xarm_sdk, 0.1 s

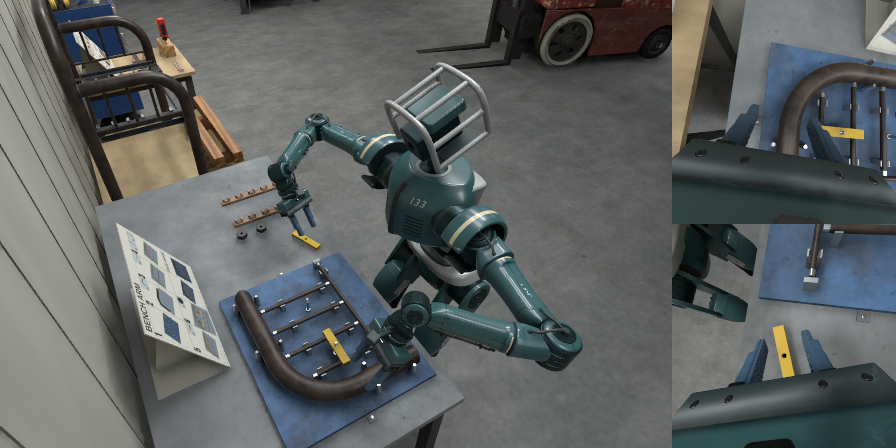R 322 -243 88, -17 48 -86, 94 35 0, 48. L 453 329 151, 55 -6 -83, -10 -100 1, 68. Base. Camera 766 785 1100, -35 -66 -67, -87 49 -1
right.set_servo_cartesian([322.2, -242.9, 88.0, 179.7, -30.4, 110.5])
right.set_gripper_position(370)
left.set_servo_cartesian([453.5, 328.7, 151.5, 179.0, -33.9, -5.0])
left.set_gripper_position(522)
base.move(0.0, 0.0, 0.0)

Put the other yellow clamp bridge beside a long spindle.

right.set_servo_cartesian([316.0, -264.1, 63.0, 180.1, -30.0, 111.1])
left.set_servo_cartesian([453.6, 328.7, 150.9, 179.1, -33.8, -5.0])
base.move(0.0, -0.1, 0.0)
